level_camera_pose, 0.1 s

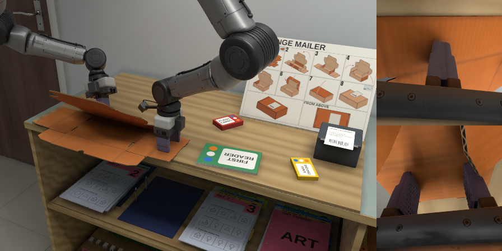R -48 580 981, 0 100 0, 41 0 91, 60. L -276 549 1142, 20 84 -50, 89 -37 -25, 0. Base. Camera 1404, 1 47 88, 100 -2 0
R488645495500600500541500591060 L431637536520584450589463475000 B500500500

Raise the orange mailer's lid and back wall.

R488646495500600500541500591060 L431638535521584451589463475001
